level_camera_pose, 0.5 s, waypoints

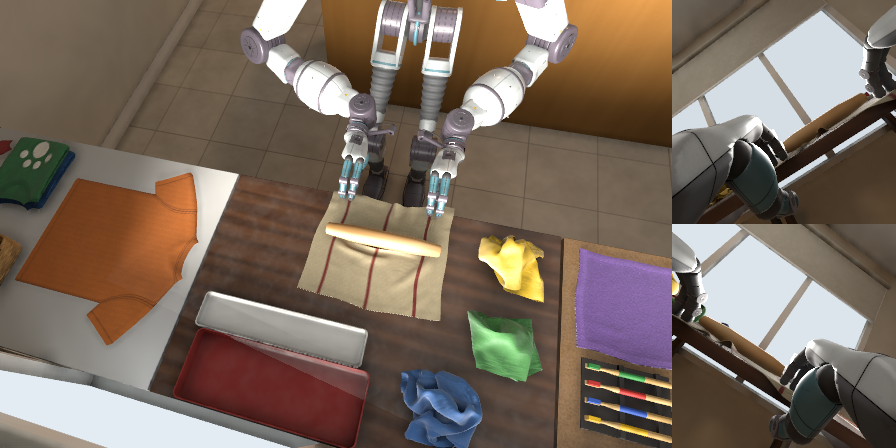R -24 1044 627, -20 65 -74, -16 -76 -63, 51, tips 22 24 153, 30 96 155, 6 95 155. L 204 1046 567, -19 64 -74, 17 77 62, 52, tips 21 -24 153, 30 -97 155, 6 -97 155. Base. Camera 1812, -6 89 45, 100 7 0
R494761407480565426484424437051t500500500i500500500m500500500 L551761392481564426517577562052t500500500i500500500m500500500 B500500500

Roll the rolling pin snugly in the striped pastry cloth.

R493761405479555419487416447030t500511499i500489499m500492499 L551761391479554419515584552039t500493500i500508500m500507500 B500501500
